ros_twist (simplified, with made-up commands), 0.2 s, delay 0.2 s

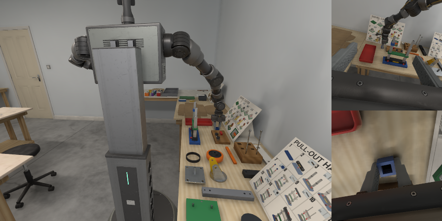R 452 -584 775, 0 0 -100, 8 -100 0, 29. L 469 72 1188, 0 -99 -15, -100 0 0, 110. Base. Camera -765 -278 1353, 94 11 -33, 11 -99 -2

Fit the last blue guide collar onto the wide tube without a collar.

right_twist: {linear: {x: 0.000, y: -0.003, z: 0.092}, angular: {x: 0.00, y: 0.00, z: 0.00}}
right_gripper: {position: 0.000}
left_twist: {linear: {x: 0.000, y: 0.000, z: 0.000}, angular: {x: 0.00, y: 0.00, z: 0.00}}
left_gripper: {position: 0.110}
cmd_vel: {linear: {x: 0.000, y: 0.000}, angular: {z: 0.00}}
